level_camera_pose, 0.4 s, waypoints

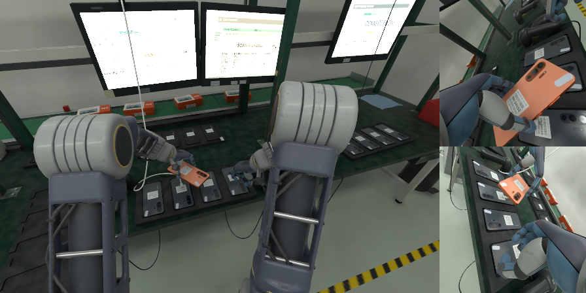R 80 573 512, -1 100 -5, -80 2 60, 17, tips 14 19 91, 14 60 92, 5 37 62, -8 33 55. L -135 561 567, 5 100 -3, -57 1 -82, 70, tips 12 0 105, 18 -82 106, 3 -82 105, -11 -83 103. Camera 1445, 0 61 79, 100 0 0
R520643378499600495420502560017t500500500i500500500m500500500r500500500 L466640392505600497443501418070t500500500i500500500m500500500r500500500

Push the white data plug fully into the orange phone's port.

R504642388499600494406501534017m500500499 L467639379505600496421501438056t500470498i500517502m500511500r500505501
